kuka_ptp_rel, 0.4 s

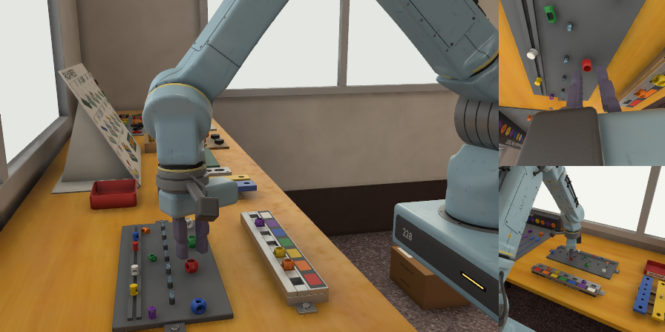R joints -12 43 -9 102 -1 43 51, 580 56 46, 0 0 -100, -90 -43 0, 20. Torso joints 451. Base. Camera 626 693 321, -20 -95 -24, -98 21 -1

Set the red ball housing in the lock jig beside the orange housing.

PTP_REL {A1 0.24, A2 1.52, A3 0.32, A4 0.13, A5 0.88, A6 -1.94, A7 0.23}
